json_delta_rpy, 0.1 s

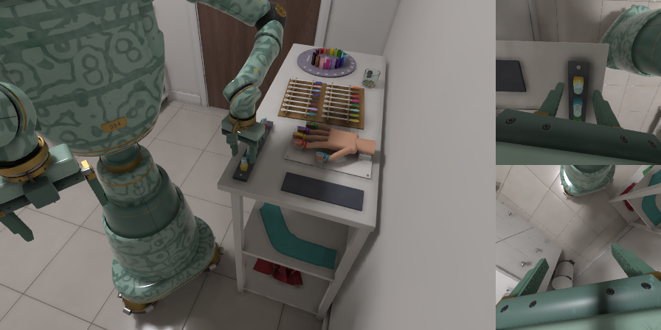R 380 -154 1059, 0 0 -100, 0 100 0, 110. L 281 284 870, 0 0 -100, -92 -40 0, 50. Base. Camera 800 -73 1486, -56 40 -72, 59 81 0

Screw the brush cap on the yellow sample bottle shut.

{"left": {"position": {"x": 0.1, "y": -0.2, "z": 17.0}}}
